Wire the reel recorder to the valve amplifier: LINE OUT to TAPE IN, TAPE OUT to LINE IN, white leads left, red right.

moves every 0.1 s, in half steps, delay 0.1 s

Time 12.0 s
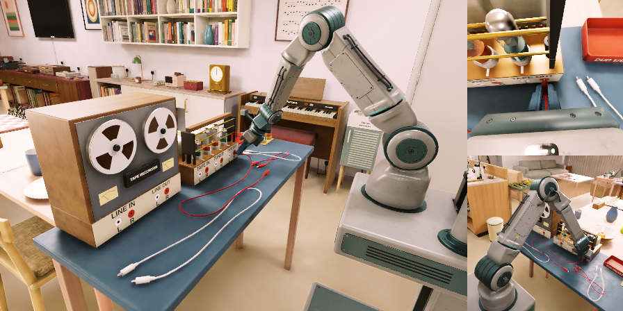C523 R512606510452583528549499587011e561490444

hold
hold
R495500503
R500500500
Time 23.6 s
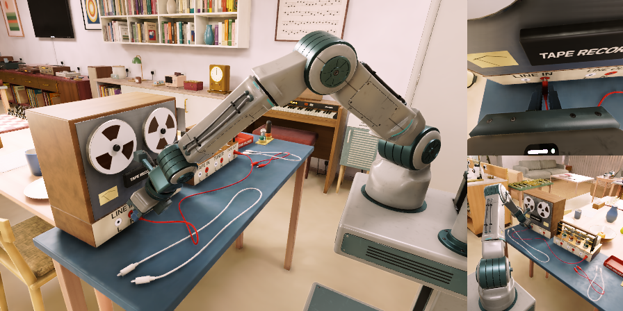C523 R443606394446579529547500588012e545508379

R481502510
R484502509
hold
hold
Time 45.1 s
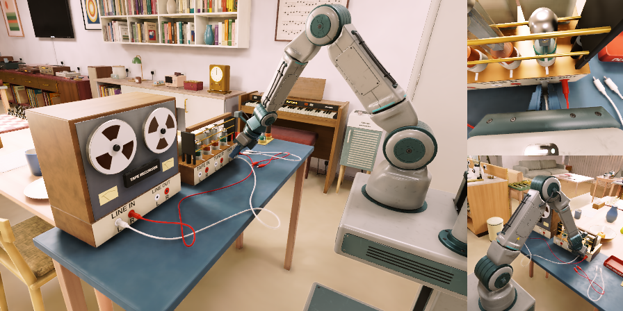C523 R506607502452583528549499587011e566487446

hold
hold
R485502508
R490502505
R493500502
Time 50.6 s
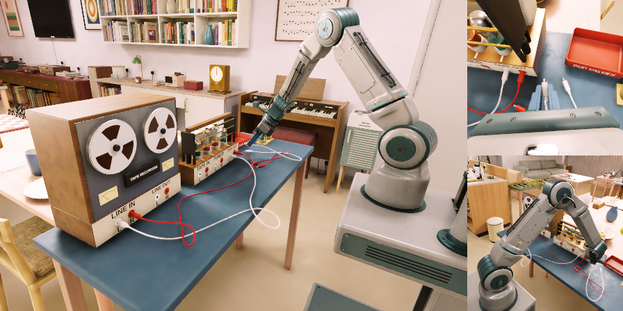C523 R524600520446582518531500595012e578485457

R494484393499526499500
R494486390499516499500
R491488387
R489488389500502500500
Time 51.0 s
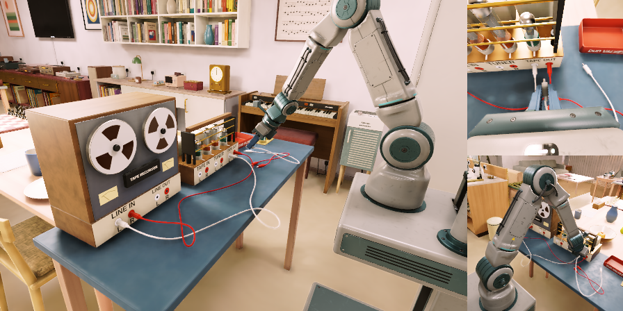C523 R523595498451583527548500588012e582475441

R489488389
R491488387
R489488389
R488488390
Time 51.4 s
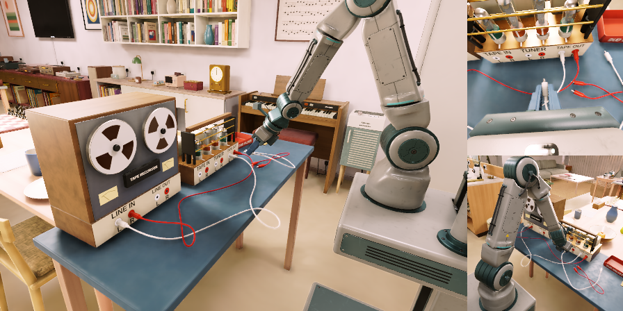C523 R521592471451583528549500587012e584470421

R484490389
R481492389e509496420
R468498391e497504419
R453506405e480514423
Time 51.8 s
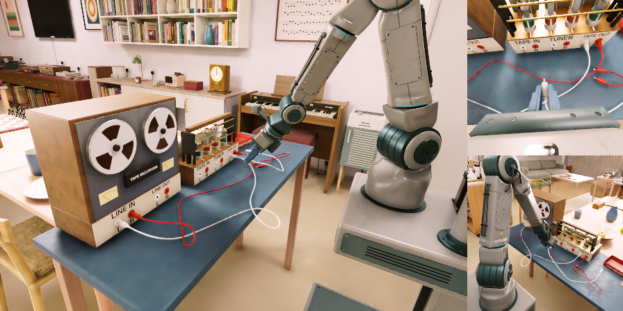C523 R518591449451583527549500587012e586469404

R430522449e448528456
R416536498e422538500
R412546539e410542538
R417546557e415544556
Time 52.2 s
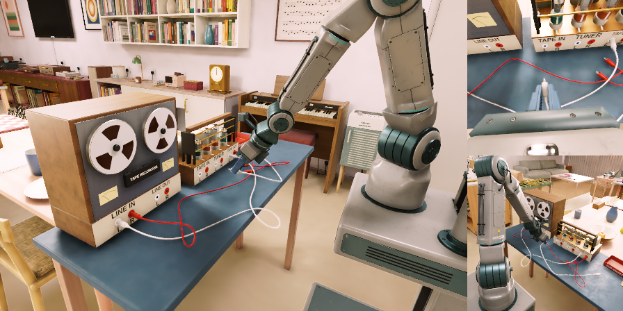C523 R503596441451583527549500587012e571476401

R425542557e427544558
R436538548e441542549
R452530533e457534534
R469522520e471524520
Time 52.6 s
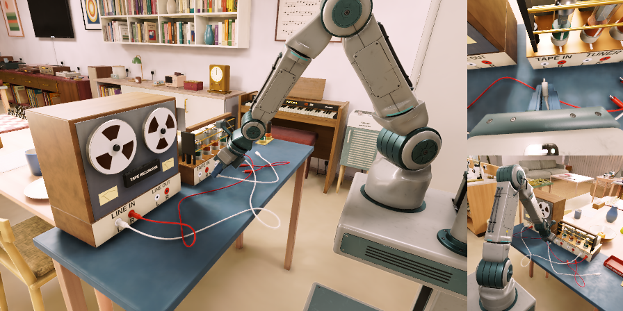C523 R488605451451583527549500587012e559484410

R484510509e485512508
Re495504503
R500500500
hold
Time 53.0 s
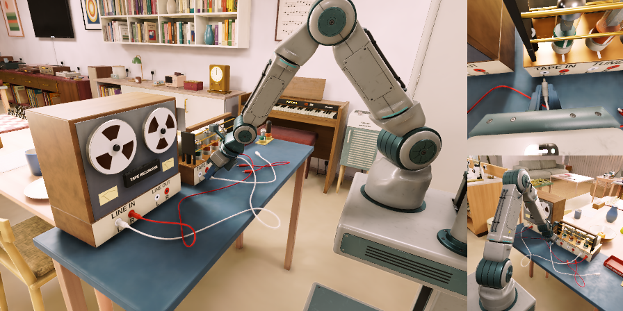C523 R485607453451583527549500587012e557486412

hold
R496498504
R491496508
R488498511
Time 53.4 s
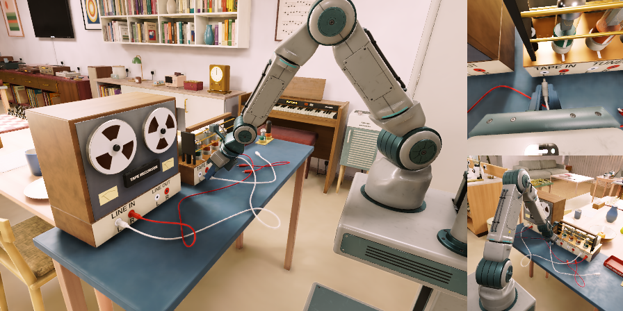C523 R485607454451583527549500587012e556486412

R486502509
R486504509
R485504508
R485500508
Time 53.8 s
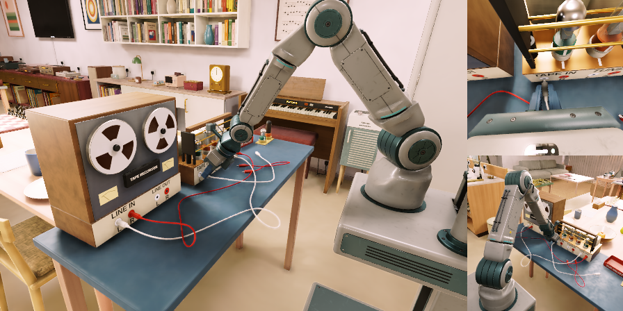C523 R482607455451583527549500587012e555487414

R479500511
R474502514
R475504513
hold
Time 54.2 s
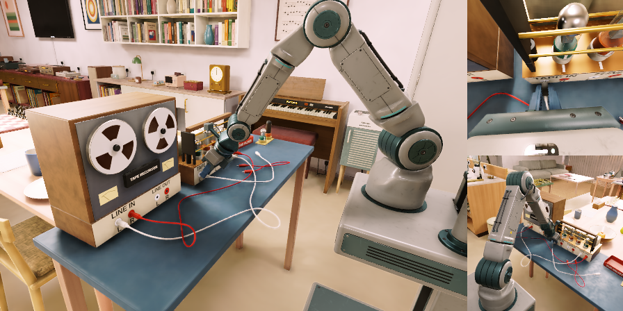C523 R481607456452584527549500587012e555488416

R481504510
hold
hold
R486502506
R492502503
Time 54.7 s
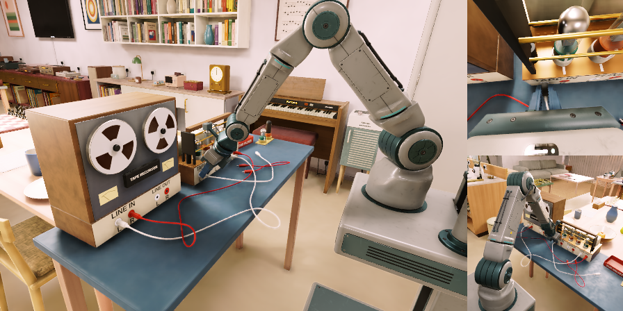C523 R480607456452584527549500587012e554488416

R496500502
R499498499
R501498499
hold
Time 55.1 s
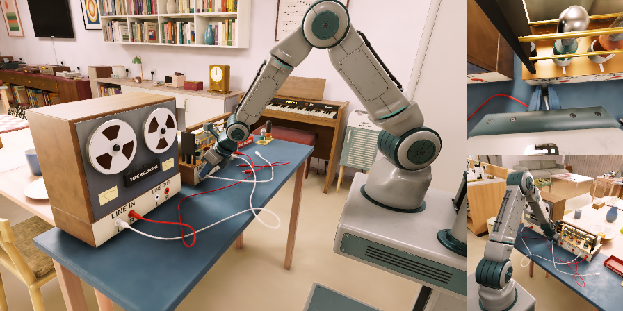C523 R480607456451583527549500587012e555488415

hold
R500498500500500500519
hold
hold
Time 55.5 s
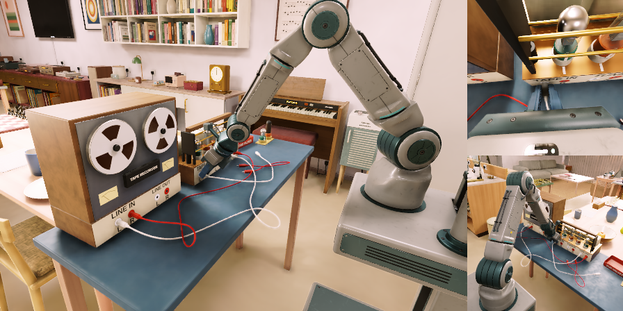C523 R480607456451583527549500587031e555488415

hold
R501498499
R507488495
R515478495
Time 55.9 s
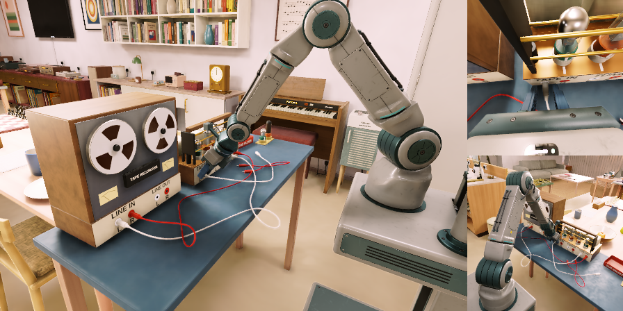C523 R481606456451583527549500587031e556487414

R533466505500502500500
R547460523500504500500
R560470553501512501500
R567486578501520501500
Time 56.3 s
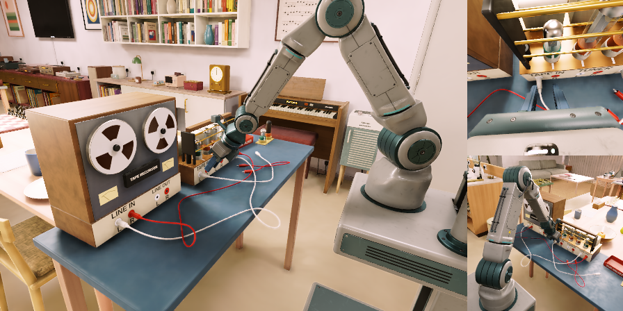C523 R490599461452582529552500585031e563481416

R568498592501526501500
R565500598501530501500
R567502597501532501500
R565504595501534501500
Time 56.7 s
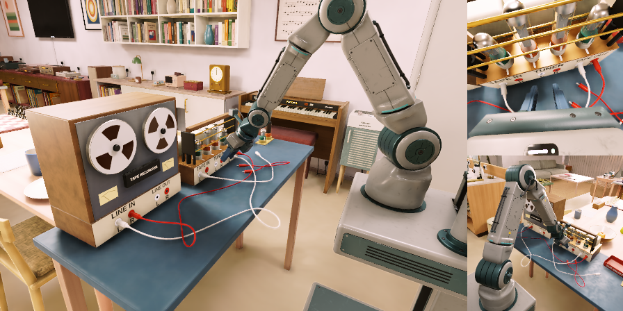C523 R503599480458582539568500573031e565480421

R565504598501534501500
R565504598501532501500
R567502597501532501500
R567502597503532500500
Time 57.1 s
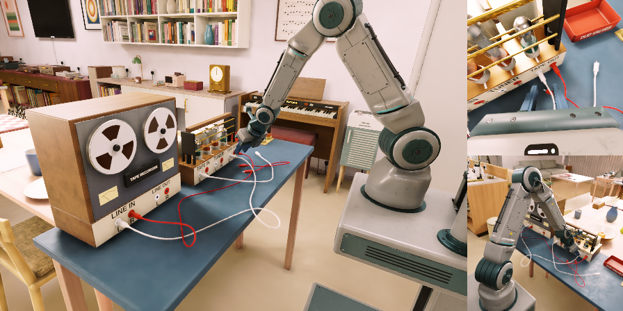C523 R517599500467581549584501555031e565481428

R565504595503532500500
R565504593501530501500
R559504584501522501500
R550502574500514500500
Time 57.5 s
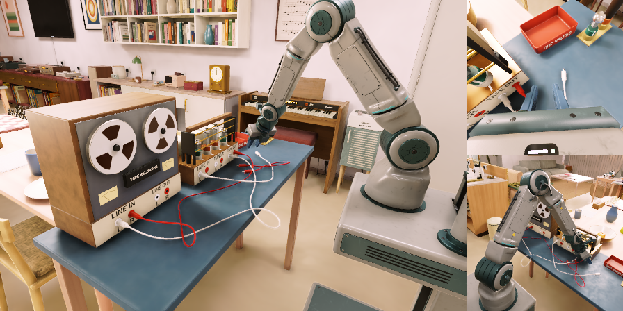C523 R530600519478580555593501537031e564484437

R536502553
R525500535
R512500516
hold
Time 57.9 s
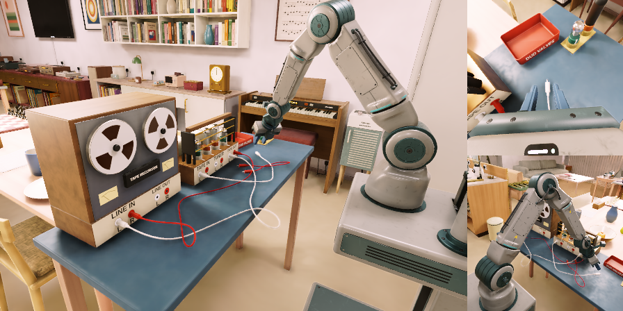C523 R536600528479580556594500534031e567485444

hold
hold
R501512501
R500526503500502500500
R499542507500506500500
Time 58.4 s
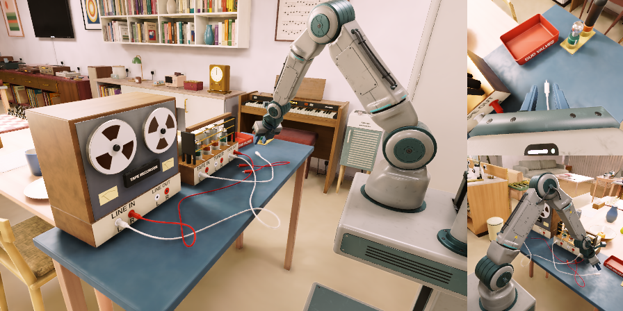C523 R536602528479580556594500534031e566486445

R498550509500506500500
R499548507500504500500
R499538507
R498526506
